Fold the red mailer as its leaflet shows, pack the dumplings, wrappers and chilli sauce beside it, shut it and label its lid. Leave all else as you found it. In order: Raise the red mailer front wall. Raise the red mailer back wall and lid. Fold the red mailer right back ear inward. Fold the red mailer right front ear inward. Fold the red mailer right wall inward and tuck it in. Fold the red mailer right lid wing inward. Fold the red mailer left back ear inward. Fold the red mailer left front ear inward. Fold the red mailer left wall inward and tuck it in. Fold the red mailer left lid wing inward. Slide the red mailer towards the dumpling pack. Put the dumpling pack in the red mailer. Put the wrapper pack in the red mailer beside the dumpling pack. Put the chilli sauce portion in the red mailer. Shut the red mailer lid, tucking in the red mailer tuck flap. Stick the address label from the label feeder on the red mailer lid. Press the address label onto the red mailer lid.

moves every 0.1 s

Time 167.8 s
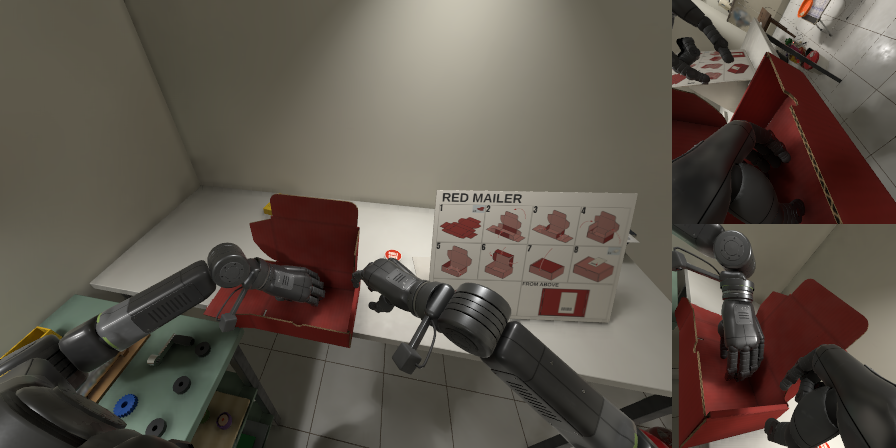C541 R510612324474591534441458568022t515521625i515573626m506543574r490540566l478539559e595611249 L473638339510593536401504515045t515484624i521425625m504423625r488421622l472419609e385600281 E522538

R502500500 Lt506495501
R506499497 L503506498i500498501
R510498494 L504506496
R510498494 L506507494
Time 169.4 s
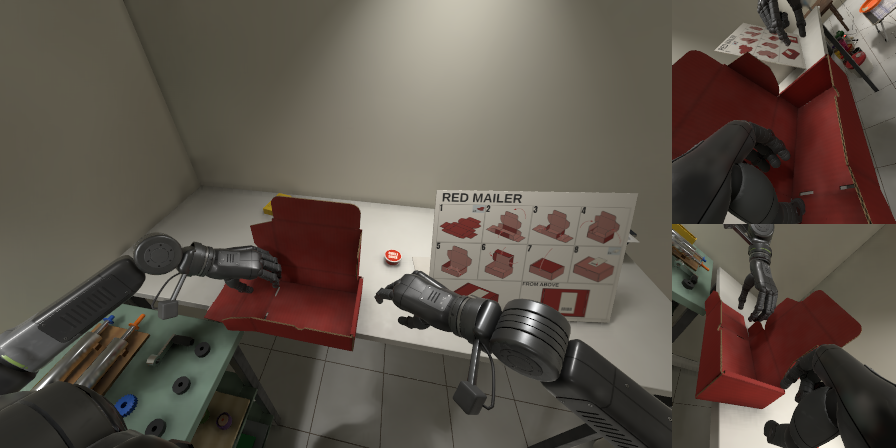C541 R522611315477590538427459555025t515519625i515575626m506543574r490540566l478539559e609603238 L450621338518595524405523481046t515483624i521422625m504423625r488421622l472419609e374592263 E522538

L490494501
hold
hold
hold
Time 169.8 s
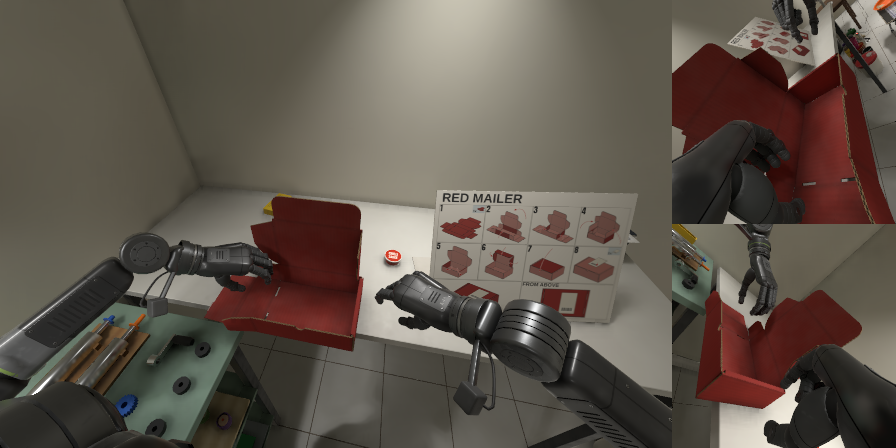C541 R522612315477590537427459555025t515519625i515575626m506543574r490540566l478539559e609603238 L447620338519595523406524477046t515483624i521422625m504423625r488421622l472419609e374593260 E522538

hold
hold
hold
R501500499
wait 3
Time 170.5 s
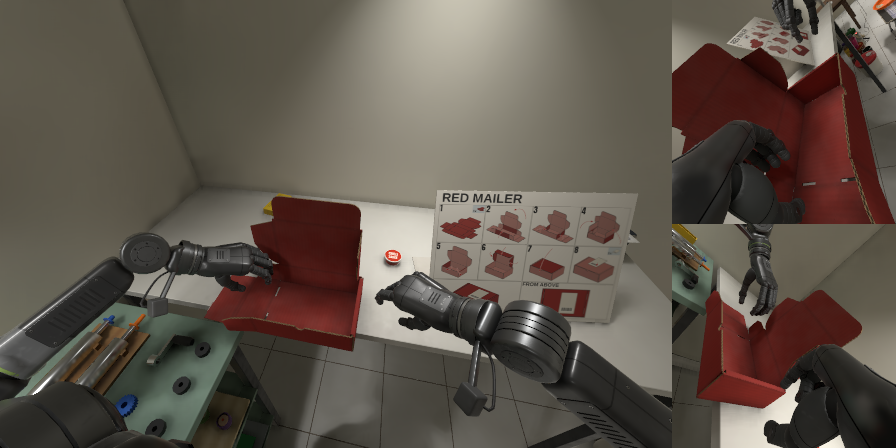C541 R522612314477590537427459555025t515519625i515575626m506543574r490540566l478539559e609603238 L447620338519595523406524477046t515483624i521422625m504423625r488421622l472419609e374593261 E522538

B500500503
B499500515
B498500532
B498500549
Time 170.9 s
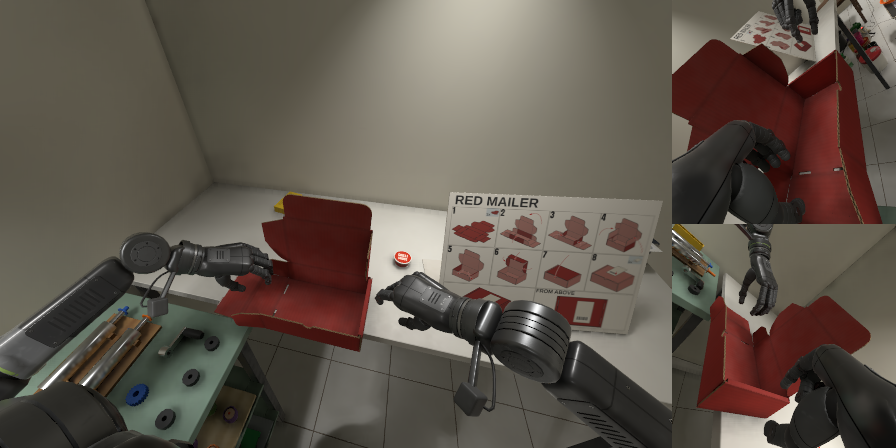C541 R522612314477590537427459555025t515519625i515575626m506543574r490540566l478539559e609603236 L447620338519595523406524477046t515483624i521422625m504423625r488421622l472419609e375593263 E522538

B498500560
B497500565
B497501565
B498501561
